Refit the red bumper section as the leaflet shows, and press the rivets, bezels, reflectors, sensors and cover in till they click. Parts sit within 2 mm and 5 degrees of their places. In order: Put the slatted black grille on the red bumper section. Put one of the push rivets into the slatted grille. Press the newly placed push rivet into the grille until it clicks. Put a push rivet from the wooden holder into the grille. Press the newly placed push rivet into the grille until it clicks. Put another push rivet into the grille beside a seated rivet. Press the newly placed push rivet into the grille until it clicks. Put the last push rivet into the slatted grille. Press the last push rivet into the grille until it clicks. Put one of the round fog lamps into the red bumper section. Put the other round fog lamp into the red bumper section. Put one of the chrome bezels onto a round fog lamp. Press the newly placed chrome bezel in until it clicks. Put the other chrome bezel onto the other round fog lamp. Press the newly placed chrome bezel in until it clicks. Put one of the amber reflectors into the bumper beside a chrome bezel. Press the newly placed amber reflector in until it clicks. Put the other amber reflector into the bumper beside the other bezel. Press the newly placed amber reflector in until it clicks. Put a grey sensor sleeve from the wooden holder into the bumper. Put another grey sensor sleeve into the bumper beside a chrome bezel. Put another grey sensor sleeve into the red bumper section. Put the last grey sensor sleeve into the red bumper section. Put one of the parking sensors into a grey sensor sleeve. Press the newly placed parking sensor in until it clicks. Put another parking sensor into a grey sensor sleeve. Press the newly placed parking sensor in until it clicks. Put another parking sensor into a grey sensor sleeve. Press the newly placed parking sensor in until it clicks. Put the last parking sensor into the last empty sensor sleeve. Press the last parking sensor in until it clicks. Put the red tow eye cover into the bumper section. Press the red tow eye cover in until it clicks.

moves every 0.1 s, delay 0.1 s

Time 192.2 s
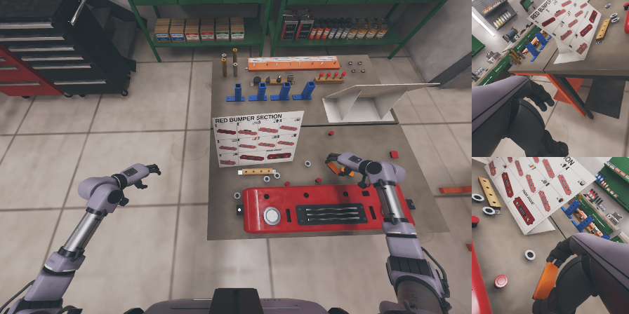C569 R619692307500600502444498583064t515507624i524586625m505586625r488542557l473539553e616628210 L401684291502600502443503418064t515492624i524414625m505414625r489460566l473463559e378622191 E500569

R461500464501511501500
R461500464501511501500
R460500462500511501500
R460501463500511501500
R461501464500511501500
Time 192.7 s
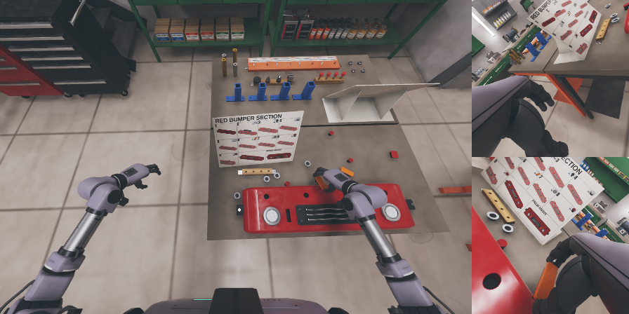C569 R598692287500600503462497592064t515507624i524586625m505586625r488542557l473539553e613627185 L401684291502600502443503418064t515492624i524414625m505414626r489460566l473463559e378622191 E500569

R461501463500511501500
R461501463500511500500
R462501464499510500500
R462500464499511500500
R463500465500510500500
